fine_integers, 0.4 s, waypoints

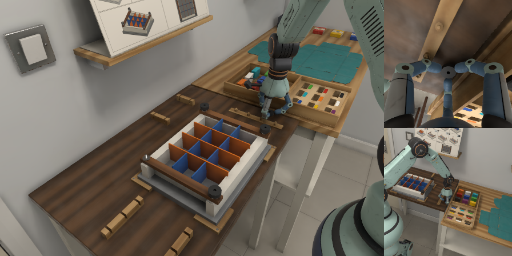R 339 -364 9, 0 -1 -100, -1 -100 1, 30, tips 0 -22 132, 20 11 132, -20 12 132. Base. Camera 115 436 554, 46 -65 -61, -82 -57 -2
33870,-36354,872,31310,-203,60,2985,0,-2237,13248,1998,1142,13225,-2031,1160,13233,0,0,0

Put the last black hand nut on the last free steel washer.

33872,-36355,879,31310,-204,61,1062,0,-1845,13089,1291,735,12936,-1314,748,12940,10,-2,0
